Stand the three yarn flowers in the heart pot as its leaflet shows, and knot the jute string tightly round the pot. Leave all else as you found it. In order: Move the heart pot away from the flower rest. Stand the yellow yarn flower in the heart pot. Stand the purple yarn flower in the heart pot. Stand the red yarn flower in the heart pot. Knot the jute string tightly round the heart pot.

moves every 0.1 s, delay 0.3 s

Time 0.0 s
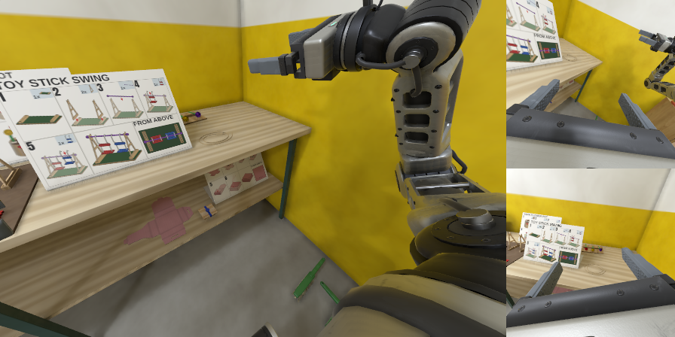C536 R510504347432510573567467566110e589557315 L417546288554515583584482448110e408596203

hold
R500498500 L500498500
R500492500e500492500 L500492500e500492500
R500484500e500484500 L500484500e501483500
R500477500e500477500 L500477500e500477500
R500473500e501472501 L500473500e497475502
R500474500e501473501 L500474500e497476502
R500477500e501476501 L500477500e498478501
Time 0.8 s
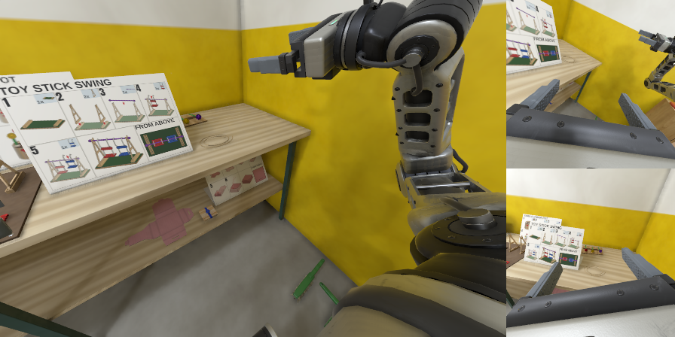C536 R510504347432510573567467566110e589558316 L417546288554515583584482448110e408597204

R500480500e500480500 L500480500e500480500
R500480500e500481500 L500480500e501480499
R500479500e500480500 L500480500e501479499
R500480500e499480500 L500480500e501480499
R500485500e499486499 L500485500e504482498
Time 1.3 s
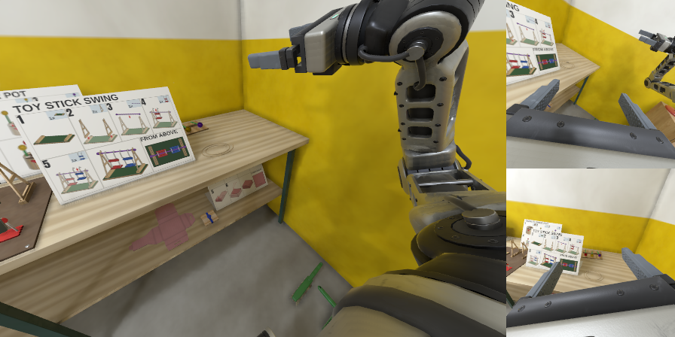C536 R510502347432510573567467566110e589556316 L417544288554515583584481448110e406596204

R500493500e498494498 L500493500e504489498
hold
R500500500
hold
hold
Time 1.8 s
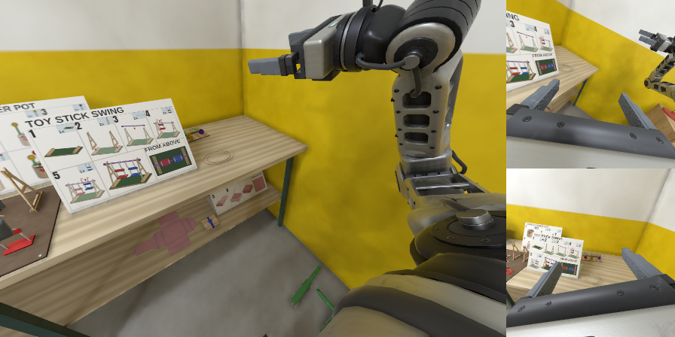C536 R510504347432510573567467566110e589557315 L417546288554515583584482448110e408596203

L498491505500497501497
L495482512499494501487
L491468522498489502500
L486456531497484503490e468465534
L484448536497482504500e467455542
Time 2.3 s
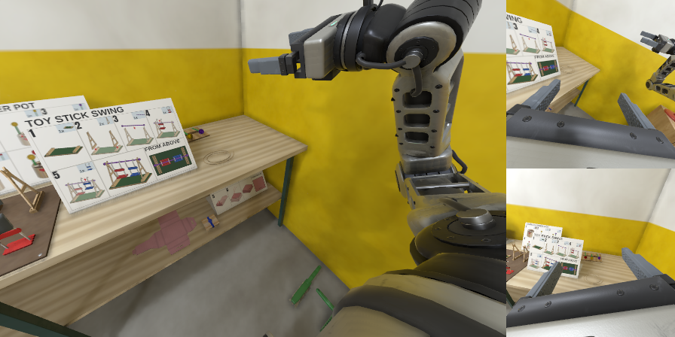C536 R510504347432510573567467566110e589557315 L417544289552515584585482451097e407595204

L484446537497481504490e472448545
L483445536497480504500e479443546
L483444536497480504490e487440545
L483444536497480504500e494437542
L484445536497480505490e502436540
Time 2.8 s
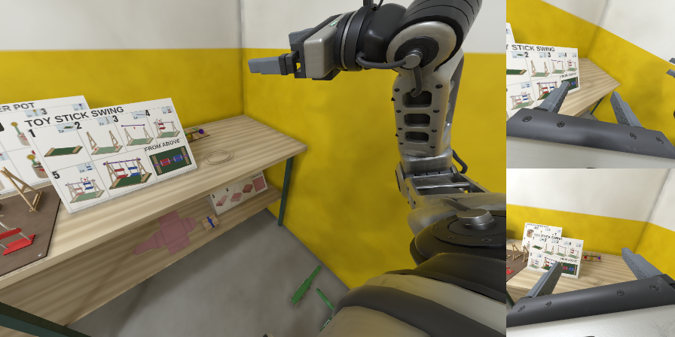C536 R510504347433510573567467566110e589557315 L409519306524522595597486479077e392576222

L484445535497480505500e509435536
Re500500500 L484445535497480504490e517435533
L484446534497480504500
L486451531497482504497
L490462523498486504500
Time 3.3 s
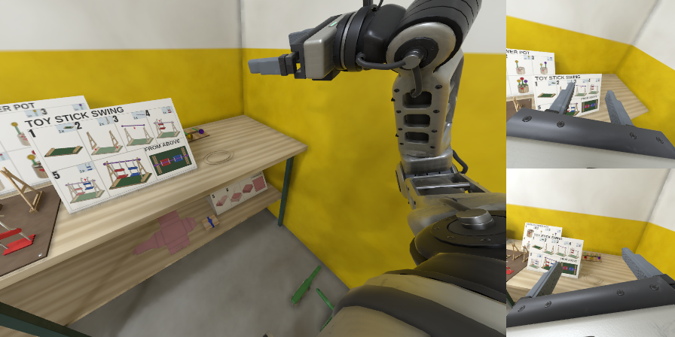C536 R510504347433510573567467566110e589557315 L400490325487528595599494516047e391543244

L493475515499491503500e514465503
L495488507499495501500e506480498
L498496502
hold
hold
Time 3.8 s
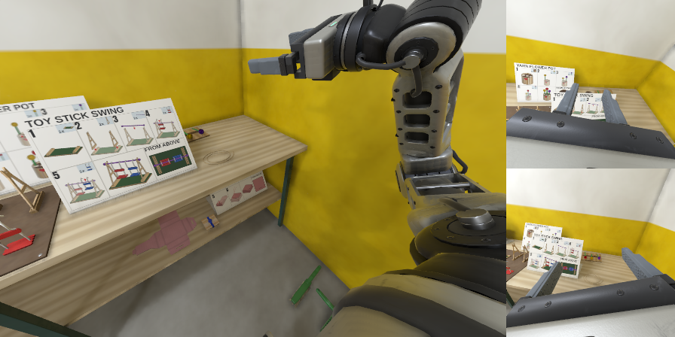C536 R510504347433510573567467566110e589557315 L394470338462531587592500540044e402515253

hold
hold
Le497498496
Le493492489
Le491487484
Le491485482
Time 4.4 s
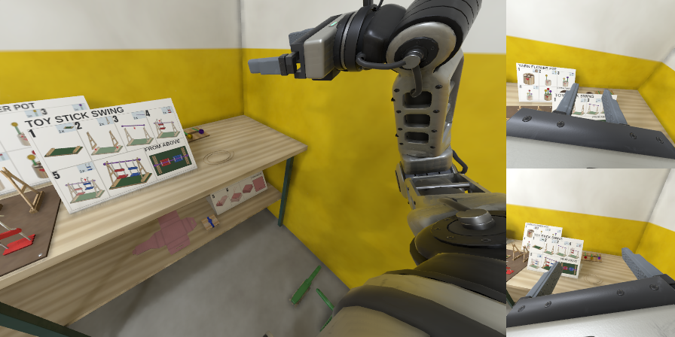C536 R510504347432510573567467566110e589557315 L394469338461531587591500541044e403513253

L500500500e493485482
Le495484483
Le496484483
Le497483483
Le499483484
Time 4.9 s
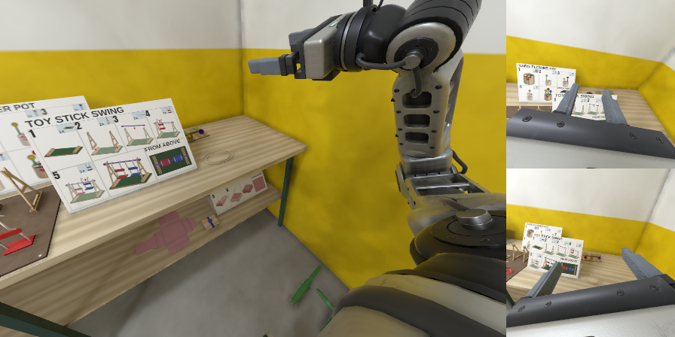C536 R510504347432510573567467566110e589557315 L394470338461531587591500541044e399506245

L501500500e501484485
Le501490490
hold
hold
hold
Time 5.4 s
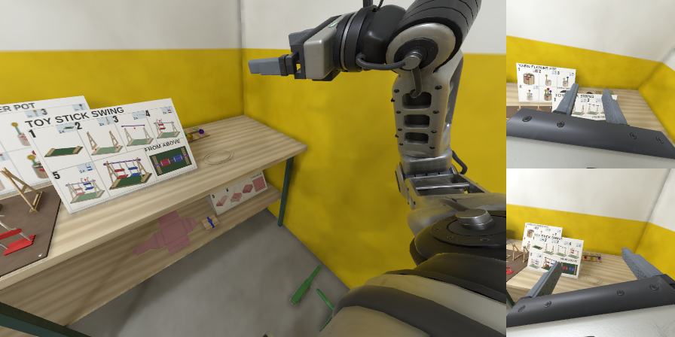C536 R510504347432510573567467566110e589557315 L394470338461531587591500541044e398497237

B504500494
B510500482
L499501502500500500500 B517500469
L500501503 B524499457
R501500501 B531498447
L502500502 B536498438
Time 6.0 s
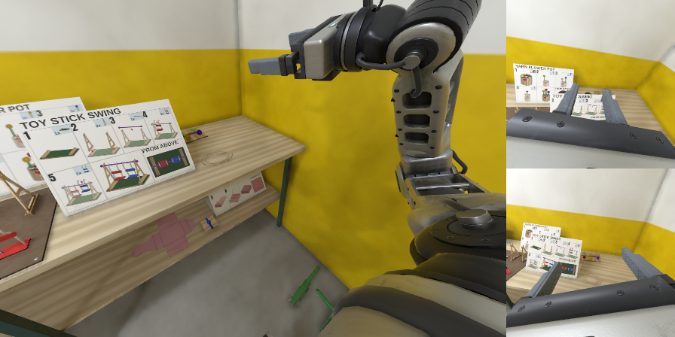C536 R510504347432509573567467566110e589557316 L394469338461531587591500541044e398497236

B539498431
B541497426
B543497423
R501501500 B544497422
B543497424
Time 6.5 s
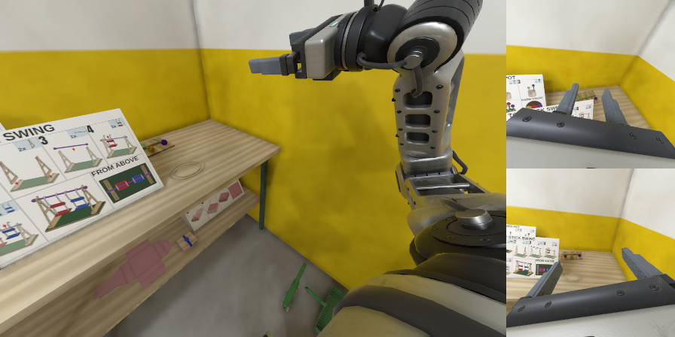C536 R510504347432510573567467566110e589557315 L395470338461531587591500541044e398496236

B540497428
B537497434
B532498442
B527499452
B521499463
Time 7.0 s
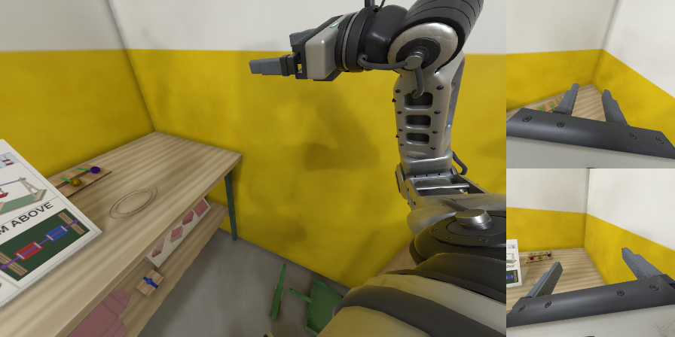C536 R510504347432510573567467566110e589557315 L395470338461531587591500541044e398496236

R499499499 L499500498 B514500475
B507500488
R499499499 L499499497 B502500500
B502500510
B504500519
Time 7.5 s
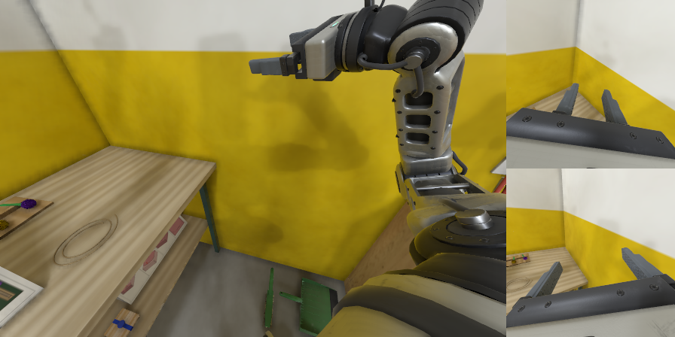C536 R510504347432510573567467566110e589557315 L395470338461531587591500541044e398496237

B507500528
L498501500 B509500536
R499500500 B511501544
R498500500 B513501551
B515501558
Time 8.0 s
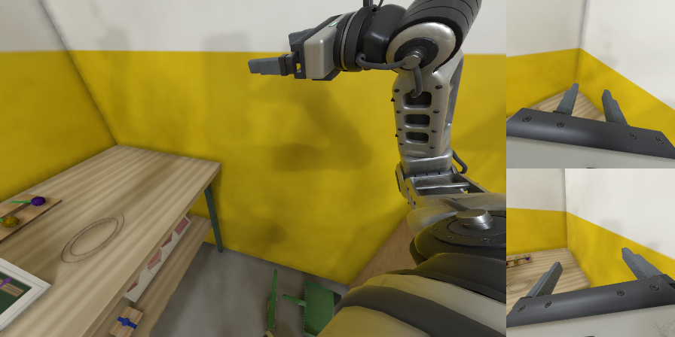C536 R510504347432510573567467566110e589557315 L394470338461531587591500541044e398497236

L499500500 B516501564
B517501570
L499500499 B519501574
R499500500 B520501578
B520501581
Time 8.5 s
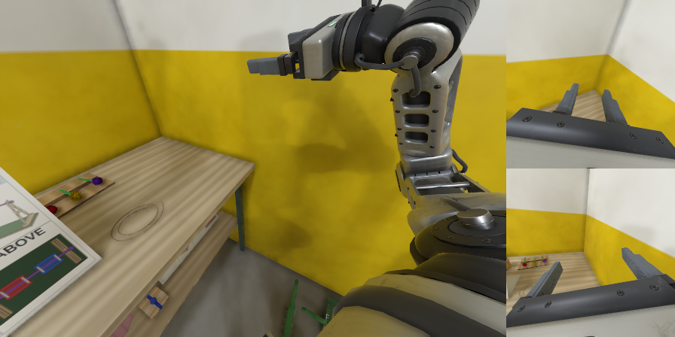C536 R510504347432510573567467566110e586557318 L394470338461531587591500541044e396497234

B520502583
B520502583
B520502583
B520501582
B520501580
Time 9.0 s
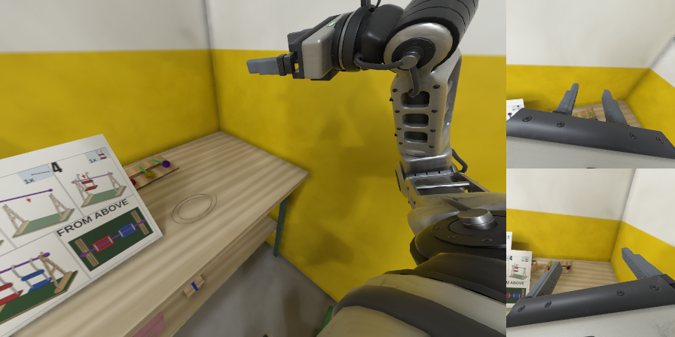C536 R509504347432510573567467566110e589556315 L394470338461531587591500541044e397497236

B519501577
B518502573
B517501568
B515501562
B514501556
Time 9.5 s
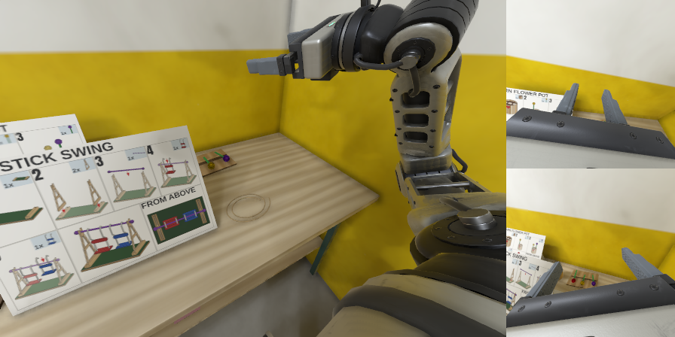C536 R509504347432510573567467566110e589556315 L394470338461531587591500541044e397497236

R501500499 B512501549
L500500500 B510500541
R501500500 B508500532
L502499500 B506500524
R501500500 B504500516
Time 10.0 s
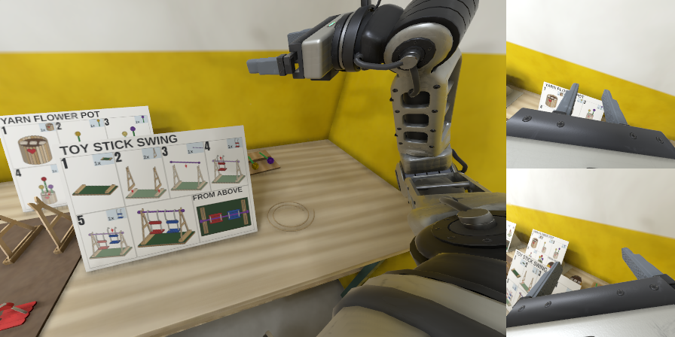C536 R509504347433510573567467566110e589557315 L394470338461531587591500541044e397497236

R502500500 L501500501
hold
R501500500
hold
hold
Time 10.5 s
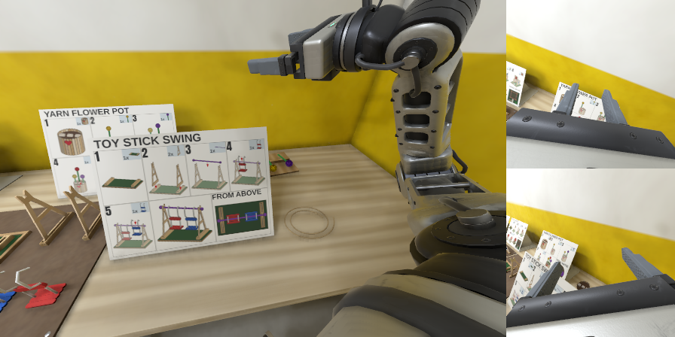C536 R510504347432510573567467566110e589557315 L394470338461531587591500541044e398497236

R504505505499498499500 L503505497499501500500
R509512512497496497500 L507511492497503500500
R517522523494492494500 L512520485495506499500
R523530531492488492500 L517528480494508499500
R528536536491486491500 L520534476492509499500
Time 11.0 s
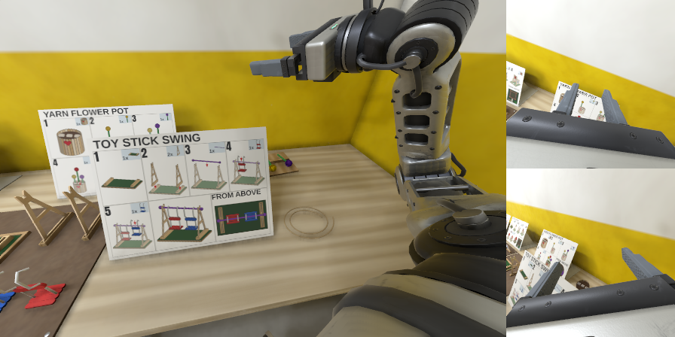C536 R511505348431511572566467568110e589558315 L395471337462532587592500540044e397497236

R529538537490486490500e500510494 L522536475491510498500
R527538536490486490500e502499499 L523537473491510498500
R523539535491486490500e503491503 L523537473491510498500
R516540532491486489500e503485507 L523537473491510499500
R507541528491486489500e499483511 L522537473491511499500
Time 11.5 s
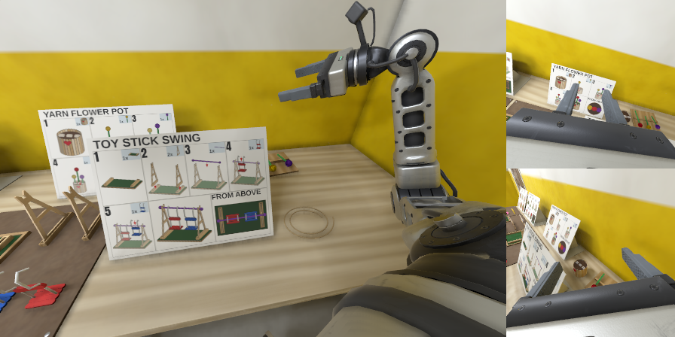C536 R525523366420532551543472586110e588569310 L405487325476544587597503525044e389503227

R497541524491488491500e492487513 L522537473490511498500
R487542520492490492500e485493514 L522537473490510498500
R476544516493491493500e478500515 L523537473491510498500
R468545513494490493500e471503516 L522536473491510498500
R462545511494490493500 L521535473491510499500
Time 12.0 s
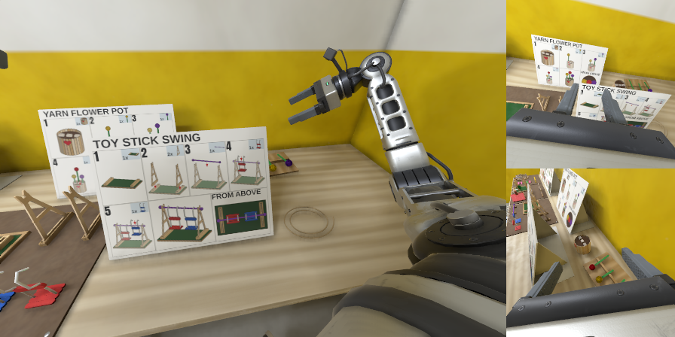C536 R529544381418553522515483597110e587562314 L417507311493557582600503506044e382511218

R458545509493491492500 L519532475492509499500
R457544506493491492500 L514524482494507499500
R459541504494491493500 L509514489496504499500
R464535502497494496500 L505506495
R469528501 L501502499499501500500
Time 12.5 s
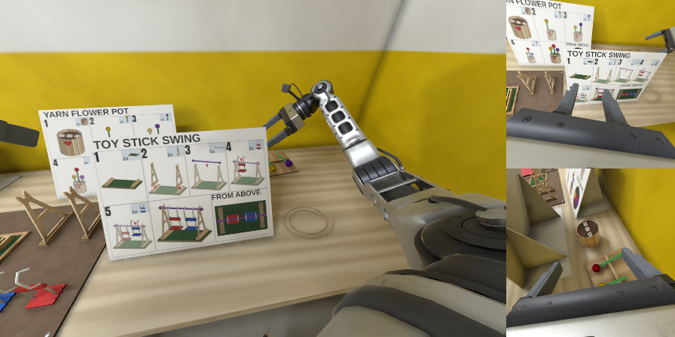C536 R510569387424565499495495600110e572563323 L427525297507569572599501489044e379518210

R472524499 L500500500
R472522498500501500500 L500500500
R472521497
R474519496
R481514497
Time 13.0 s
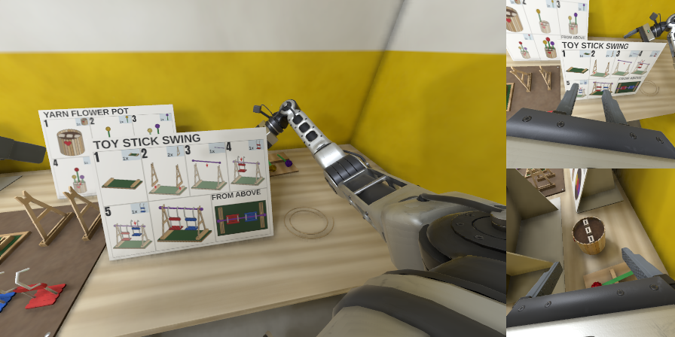C536 R492585388428568491487500599110e556564327 L429528295510571570599500486044e378519209

R489509499
R495504499
hold
hold
hold
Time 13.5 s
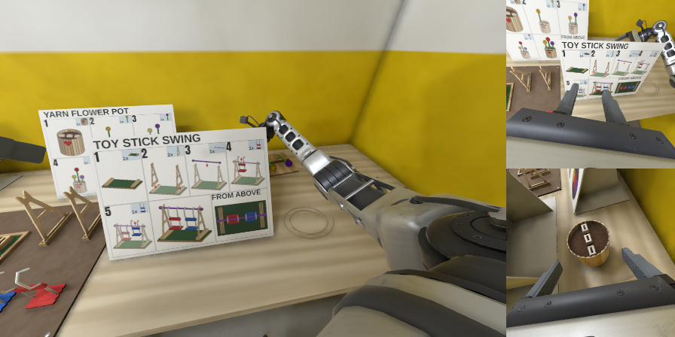C536 R482593386427568491488500599110e550568326 L429528295510571570599500486044e378519209

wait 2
Re503497502
Re508493503
R500500501e511489504
Re511487505
R500500500e511487504
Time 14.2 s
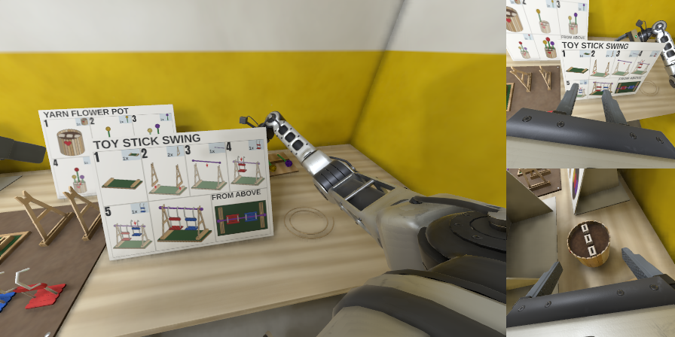C536 R482593386427568491488500599110e551567326 L429528295510571570599500486044e378519209

Re510487504
Re509487504
Re507487504
Re506487503
Re506486503
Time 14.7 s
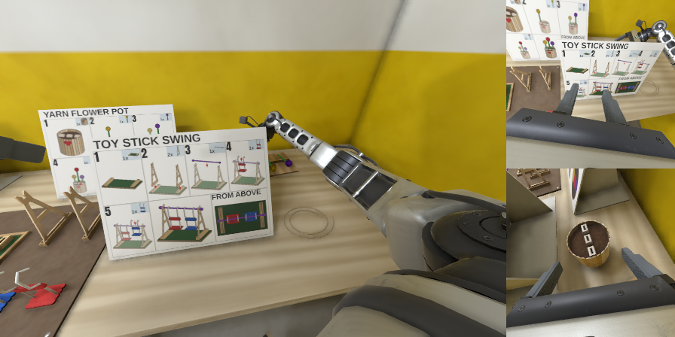C536 R482593386428568491488500599110e556561328 L429528295510571570599500486044e378519209

Re505485503
hold
hold
hold
hold
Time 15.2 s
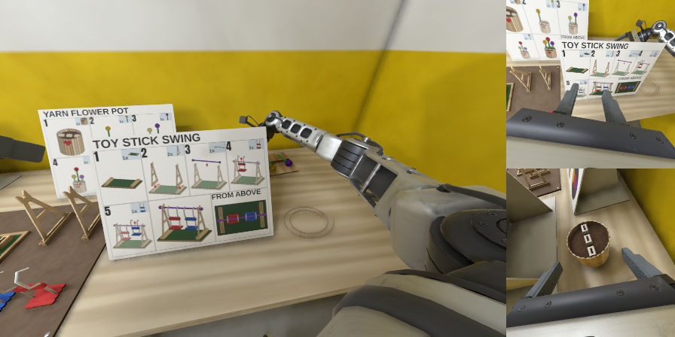C536 R482593386427568491488500599110e560553330 L429528295510571570599500486044e378519209

R496503499
R490507499
R481512498
R474516497500500500496
R474517497
R479515497
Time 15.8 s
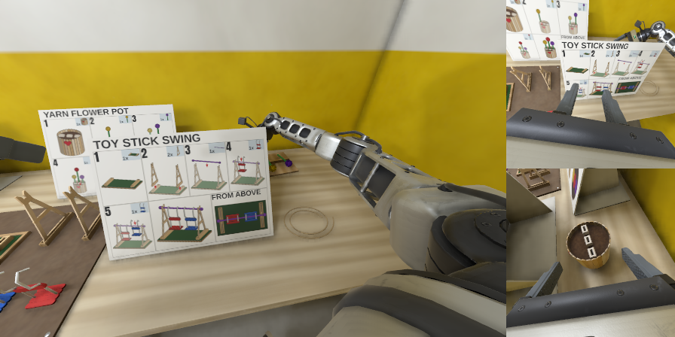C536 R480594386427568491488500599110e558553330 L429528295510571570599500486044e378519209

R487511498
R493507499
R497503500
R498500500500500500497
R500499500500500500497
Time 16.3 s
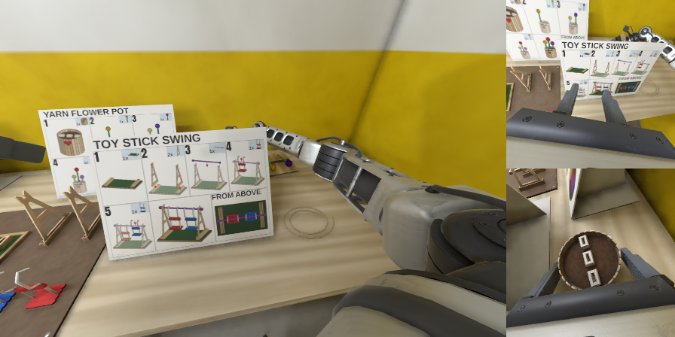C536 R469601385427568491488500599106e548557330 L429528295510571570599500486044e378519209

R500499500500500500475
hold
hold
R500500500
hold
